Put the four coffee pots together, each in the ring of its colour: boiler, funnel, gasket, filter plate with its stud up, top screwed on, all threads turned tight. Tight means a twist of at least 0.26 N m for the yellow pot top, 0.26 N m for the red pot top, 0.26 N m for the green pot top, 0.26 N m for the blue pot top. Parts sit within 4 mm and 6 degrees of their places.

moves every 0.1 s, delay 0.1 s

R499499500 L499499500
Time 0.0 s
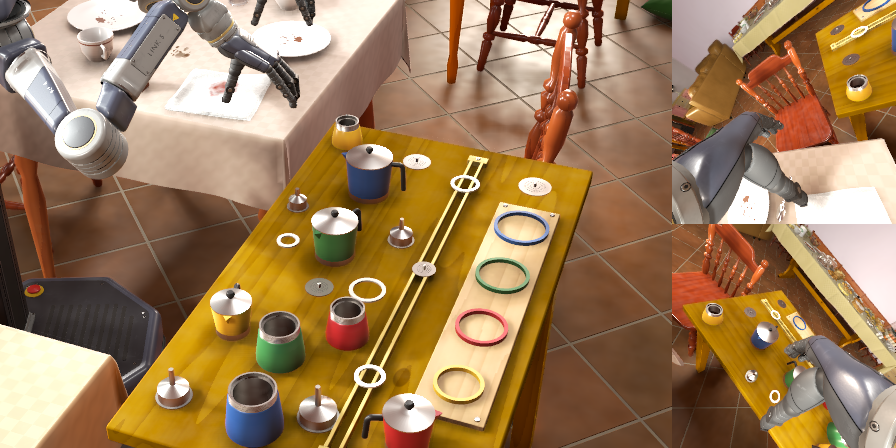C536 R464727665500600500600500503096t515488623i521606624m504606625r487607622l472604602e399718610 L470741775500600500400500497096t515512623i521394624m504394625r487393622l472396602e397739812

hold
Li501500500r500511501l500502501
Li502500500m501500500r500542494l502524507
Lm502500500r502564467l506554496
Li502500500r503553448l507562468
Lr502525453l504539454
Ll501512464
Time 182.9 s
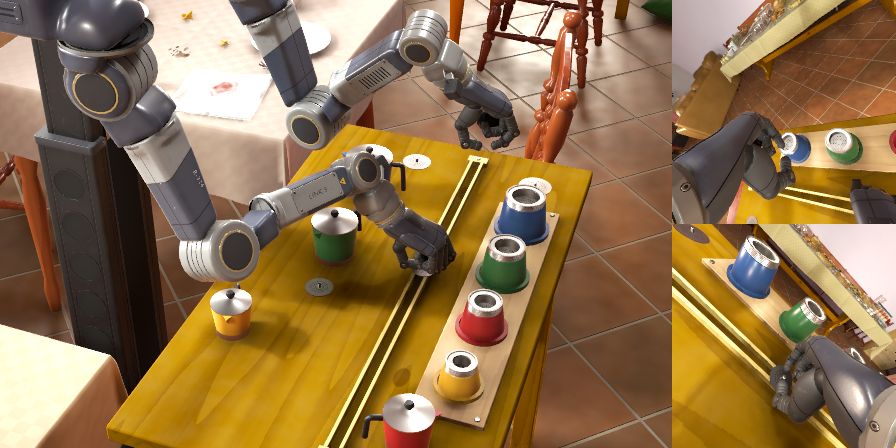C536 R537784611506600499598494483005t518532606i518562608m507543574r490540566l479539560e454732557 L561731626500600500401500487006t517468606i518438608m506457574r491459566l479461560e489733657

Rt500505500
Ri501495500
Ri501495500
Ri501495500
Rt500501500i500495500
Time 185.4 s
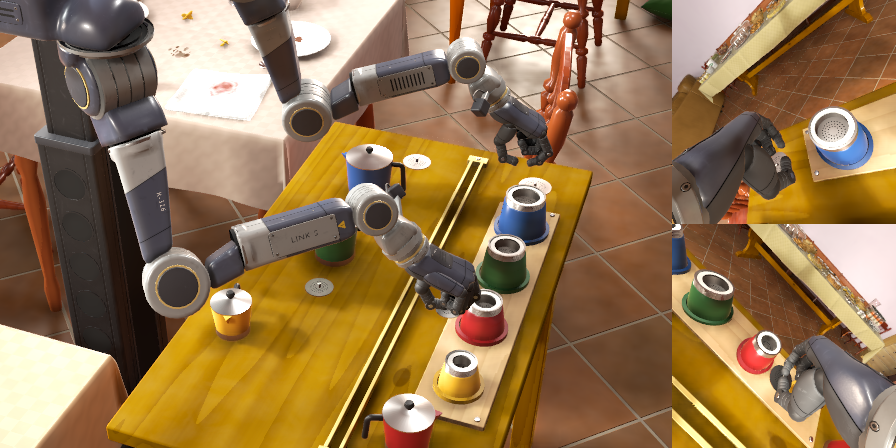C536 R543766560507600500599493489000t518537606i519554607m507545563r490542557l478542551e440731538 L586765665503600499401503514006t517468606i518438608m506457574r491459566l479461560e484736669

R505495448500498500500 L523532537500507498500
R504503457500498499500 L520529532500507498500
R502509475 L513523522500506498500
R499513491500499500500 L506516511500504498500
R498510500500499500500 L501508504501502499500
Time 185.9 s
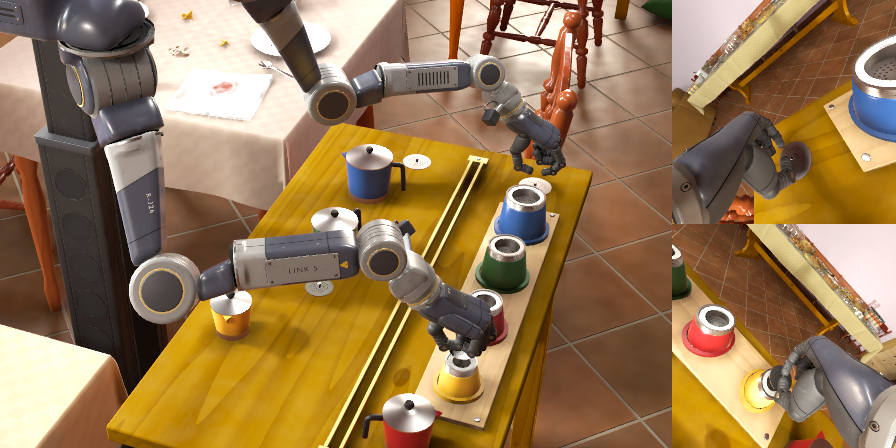C536 R545767539508600499599492492000t518537606i519554607m507545563r490542557l478542551e438727531 L597781681505600498403505525006t517468606i518438608m506457574r491459566l479461560e494732676

L500501501
R499500500
L499499499
hold
hold
hold
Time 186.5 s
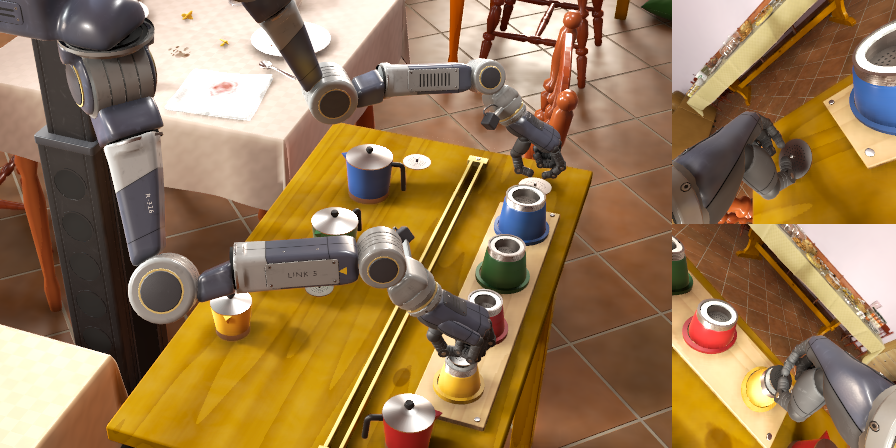C536 R545769539508600499599492493000t518537606i519554607m507545563r490542557l478542551e438727531 L597782682506600499404506526006t517468606i518438608m506457574r491459566l479461560e494731676

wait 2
R498502501503500500500
R498505501505500500500
R499505500504500500500
R499504500502500499500e500498497
R499503499e500498497
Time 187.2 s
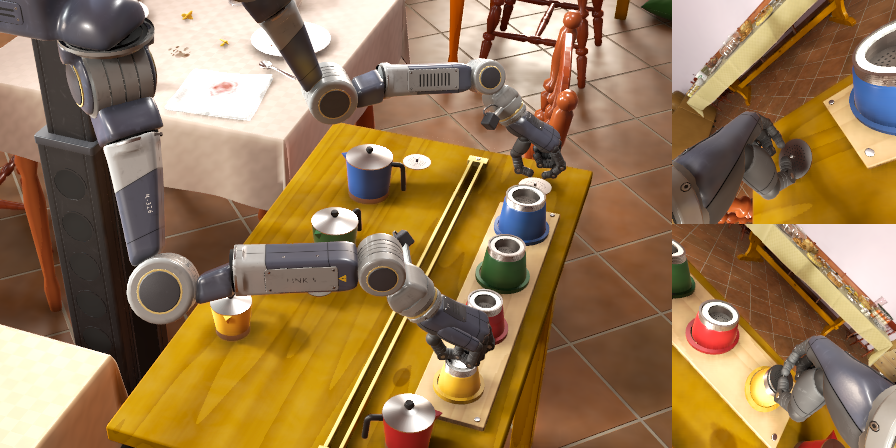C536 R545771539508600505599493493000t518537606i519554607m507545563r490542557l478542551e437728531 L597782682506600499404506526006t517468606i518438608m506457574r491459566l479461560e494731676

R498502498t501502499i500497499r500501500
R499500499t500501500i500499500
Rt500499500i500501500r500499500
Rt500498500i500502500r500499500
Rt500496500i500503500
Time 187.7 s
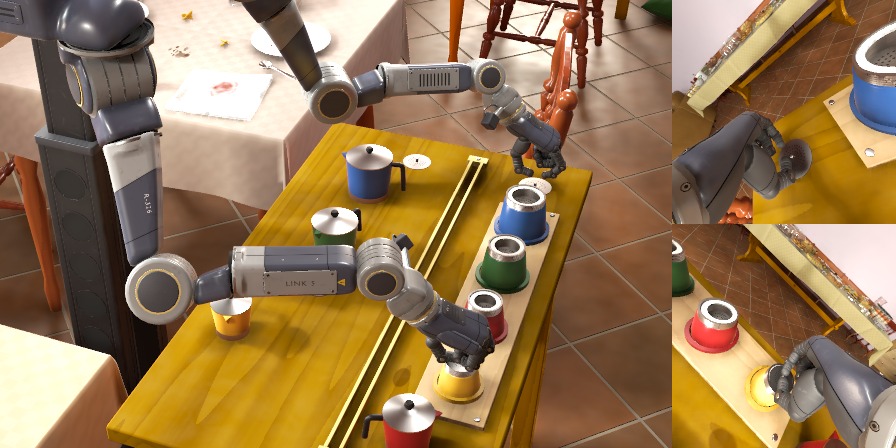C536 R545772539508600505599492492000t518536606i519555608m507545563r490542557l478542551e437727531 L597782682506600499404506526006t517468606i518438608m506457574r491459566l479461560e494731676

Rt500495501i500504499
Rt500497500i500505500m500499502r500500502l500499501
Rt500499500i499504500m500499506r500499504l500499503
R499498500500500501500l500499503
R499494500499500503500m500500506
